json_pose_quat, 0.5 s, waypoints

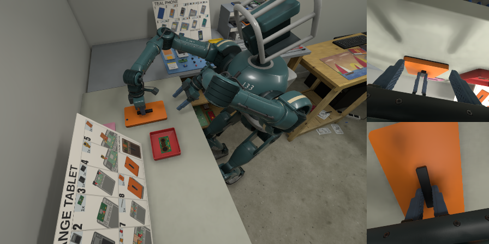R 527 -171 879, -1 0 -100, 16 99 0, 17. L 348 -143 899, 73 -12 -68, 17 99 1, 86. Base. Camera 562 432 1516, -24 -56 -79, -91 41 -1
{"right": {"position": [0.527, -0.171, 0.879], "rotation": [0.002, -0.082, -0.997, 0.002], "gripper": 0.017}, "left": {"position": [0.348, -0.143, 0.899], "rotation": [0.402, 0.079, 0.912, -0.029], "gripper": 0.086}, "base": [0.000, 0.000, 0.000]}

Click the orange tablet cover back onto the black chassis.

{"right": {"position": [0.527, -0.171, 0.884], "rotation": [0.007, -0.082, -0.997, 0.002], "gripper": 0.000}, "left": {"position": [0.349, -0.142, 0.899], "rotation": [0.401, 0.079, 0.912, -0.029]}}
